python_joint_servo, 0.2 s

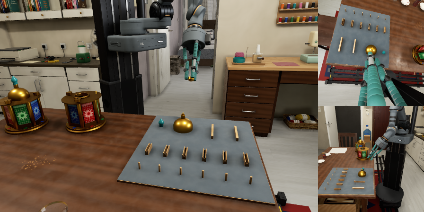R joints -54 61 36 139 66 -37 -49, 492 -52 213, 30 -49 -82, -19 -87 45, 24. Torso joints 855. Base. Camera 1014 -750 430, -67 64 -37, 70 71 -4
arm.servo_j([-0.936, 1.072, 0.627, 2.429, 1.148, -0.648, -0.857])
arm.gripper.move(0.024)
torso.move(0.855)
base.move(0.000, 0.000, 0.000)

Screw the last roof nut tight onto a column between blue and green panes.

arm.servo_j([-0.965, 1.164, 0.582, 2.415, 1.162, -0.591, -1.024])
arm.gripper.move(0.016)
torso.move(0.859)
